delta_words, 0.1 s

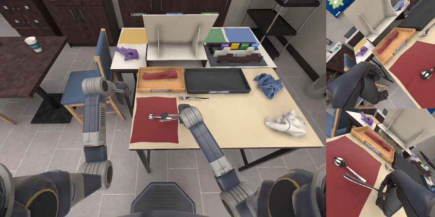R 95 656 374, 1 100 0, 4 0 100, 0, tips 18 38 105, 19 53 108, 7 44 65, -10 42 58, -22 41 52. L -199 578 448, 0 100 0, -20 0 -98, 37, tips 15 -21 125, 21 -73 125, 4 -73 125, -13 -73 122, -27 -76 109. Base. Head 0 56. Camera 707, 0 83 56, 100 0 0

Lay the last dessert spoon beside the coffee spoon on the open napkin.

R left 29 down 1 away 15 cw 1 open 1t500503498i501497498m500500500r500500500l500500500 L right 0 open 1t500500500i500501500m500500500r500500500l500500500 B500500500
